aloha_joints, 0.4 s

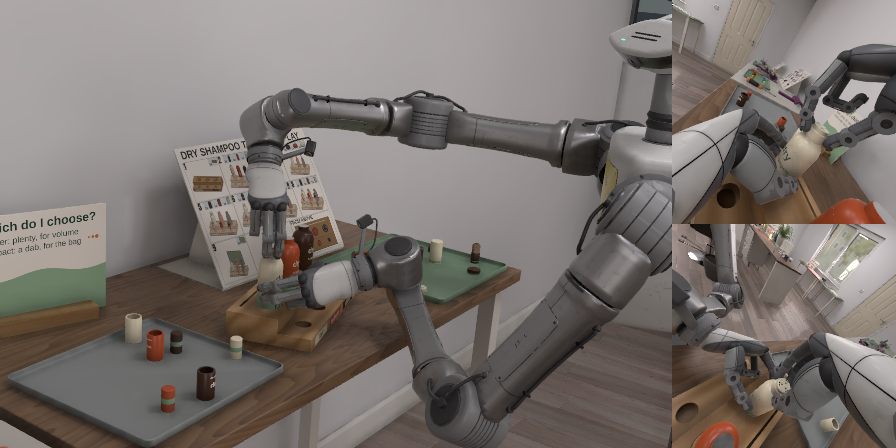R joints 89 25 -66 64 119 -76 -58, 683 67 1000, 0 0 -100, -37 93 0, 18, tips 16 34 134, 26 68 135, 6 67 135, -11 44 66. L joints 30 8 -48 99 -44 -96 148, 674 69 926, 91 -17 -37, -18 -98 1, 37, tips 14 -24 134, 25 -77 135, 7 -77 135, -11 -46 60. Torso joints 680. Base. Camera 213 1503 1497, 23 -93 -28, -96 -26 7
[0.532, 0.137, -0.837, 1.720, -0.772, -1.684, 2.590, 0.35, 0.014, -0.024, 0.134, 0.025, -0.077, 0.135, 0.007, -0.077, 0.135, -0.011, -0.046, 0.060, 1.554, 0.440, -1.150, 1.117, 2.079, -1.326, -1.007, 0.17, 0.016, 0.034, 0.134, 0.026, 0.068, 0.135, 0.006, 0.067, 0.135, -0.011, 0.044, 0.066, 0.680, 0.000, 0.000, 0.000]

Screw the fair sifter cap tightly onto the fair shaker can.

[0.532, 0.138, -0.838, 1.718, -0.774, -1.682, 2.592, 0.20, 0.013, -0.058, 0.123, 0.023, -0.060, 0.130, 0.006, -0.061, 0.130, -0.011, -0.046, 0.060, 1.636, 0.639, -1.428, 1.546, 1.808, -0.812, -0.130, 0.02, 0.018, 0.063, 0.123, 0.023, 0.052, 0.129, 0.005, 0.051, 0.128, -0.011, 0.045, 0.062, 0.679, 0.000, 0.000, 0.000]
